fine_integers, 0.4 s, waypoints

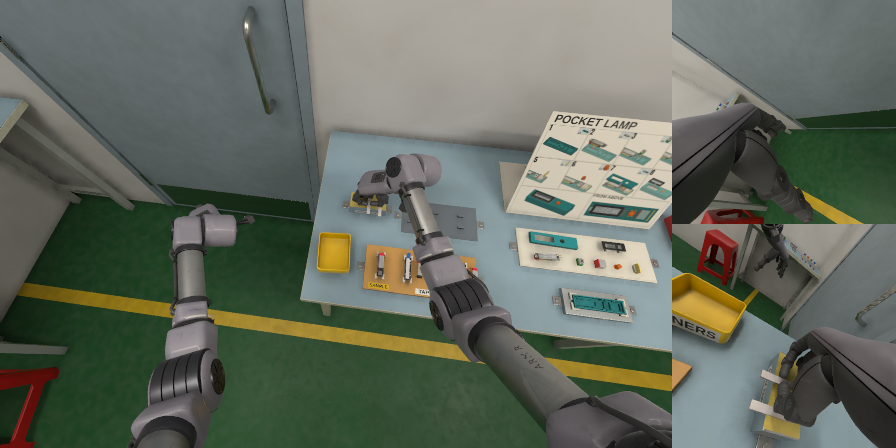R 593 -231 866, 0 0 -100, 57 82 0, 0, tips 15 35 108, 22 54 109, 5 44 66, -12 41 59, -27 38 54. L 663 219 833, 3 20 -98, -93 -34 -10, 96, tips 15 12 123, 26 -105 124, 5 -106 125, -16 -106 122, -40 -102 103. Base. Camera 218 -18 1644, 40 -12 -91, -29 -96 0
59258,-23115,86632,-9377,-29966,-6,0,1544,3536,10808,2151,5416,10929,500,4373,6573,-1156,4122,5862,-2720,3780,5351,66303,21874,83340,-24316,16830,1330,9600,1502,1196,12310,2592,-10541,12444,500,-10618,12530,-1611,-10633,12169,-3972,-10202,10319,0,0,0

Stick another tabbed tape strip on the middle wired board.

54577,-25336,87831,-9383,-29959,-9,48,1565,3886,10658,2150,4998,10700,500,4476,6411,-1155,4207,5681,-2720,3882,5273,66313,21878,83345,-24315,16828,1330,9600,1500,1194,12310,2592,-10540,12445,500,-10616,12531,-1612,-10632,12169,-3972,-10201,10319,15,12,2
